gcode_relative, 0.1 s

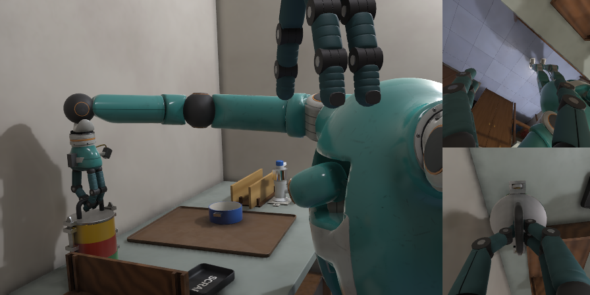R 618 -313 175, -1 0 -100, -80 60 0, 0, tips 0 -3 144, 12 3 145, -12 3 145. L 302 409 451, 0 0 -100, 0 -100 0, 126, tips 0 75 145, 12 -74 147, -12 -74 147. Base. Camera 418 744 454, -12 -98 -15, -99 13 -4

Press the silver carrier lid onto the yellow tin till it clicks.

T1 G91 G1 X-0.2 Y0.0 Z-5.8
